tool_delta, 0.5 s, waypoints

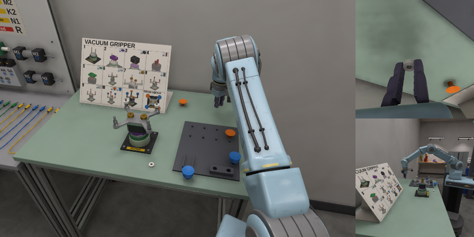R 183 588 839, 0 100 0, -84 0 -55, 17. Base. Camera 651, 1 62 78, 100 -2 0

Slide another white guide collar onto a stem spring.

R524682428500499500493
